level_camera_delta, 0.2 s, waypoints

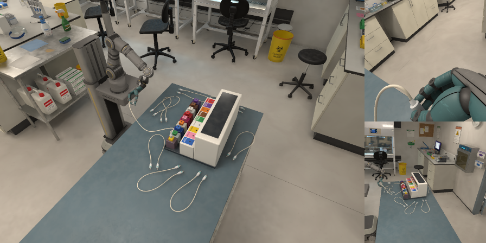R -316 926 1051, 6 54 -84, -93 33 14, 8, tips 13 29 104, 20 50 105, 5 50 105. Base. Camera 1977, -1 72 69, 100 1 0

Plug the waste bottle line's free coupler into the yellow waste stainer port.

R500499502500500500492t502516494i498493498m500493497 B509481500
